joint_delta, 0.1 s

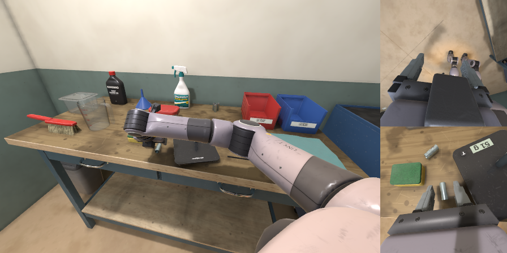R joints 79 22 -77 80 -143 98 89, 614 -197 949, 53 -40 -75, -61 -80 -1, 48. L joints 117 53 -102 80 -76 102 -153, 484 369 1061, 0 0 -100, 0 -100 0, 94. Torso joints 341. Camera 135 -48 1290, 74 -46 -49, -53 -85 0

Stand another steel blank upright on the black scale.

R488501496495497478492500
